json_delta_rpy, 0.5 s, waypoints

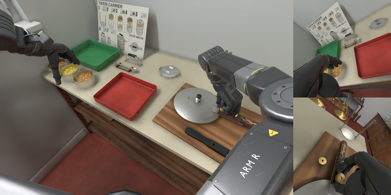R 542 -403 870, 0 0 -100, -55 -83 0, 21, tips 15 27 124, 24 62 126, 6 65 125, -10 41 66, -21 39 59. L 467 193 1051, 0 0 -100, -100 0 0, 96, tips 15 12 123, 21 -106 124, 4 -106 125, -13 -107 122, -28 -104 102. Base. Camera 118 -206 1368, 64 20 -75, 23 -97 -7

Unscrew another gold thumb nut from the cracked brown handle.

{"right": {"position": {"x": -0.9, "y": 0.6, "z": 0.0}, "rotation": {"roll": 0.1, "pitch": -0.1, "yaw": 61.2}, "grip": 0.03, "thumb": {"thumb_x": 1.1, "thumb_y": 20.8, "thumb_z": -6.7}, "index": {"index_x": -2.1, "index_y": -9.5, "index_z": -3.8}, "middle": {"middle_x": 0.0, "middle_y": -11.5, "middle_z": -4.1}, "ring": {"ring_x": 0.0, "ring_y": 0.0, "ring_z": -5.4}, "little": {"little_x": 0.0, "little_y": 0.0, "little_z": -3.4}}, "left": {"position": {"x": -0.7, "y": 0.2, "z": 0.0}, "rotation": {"roll": 0.1, "pitch": 0.0, "yaw": 0.0}}, "base": {"forward": 0.0, "left": -0.1, "turn_left": 0.0}}
